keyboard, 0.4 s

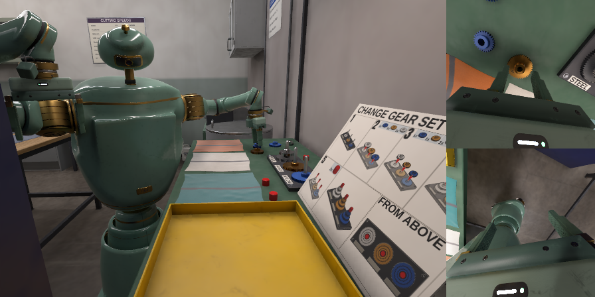R -402 102 556, 0 100 0, -81 0 -58, 110. L 159 269 1111, 9 100 3, 29 0 -96, 46. Base. Camera 322, 0 26 97, 100 1 0

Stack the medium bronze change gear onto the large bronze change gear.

L> f10 w1
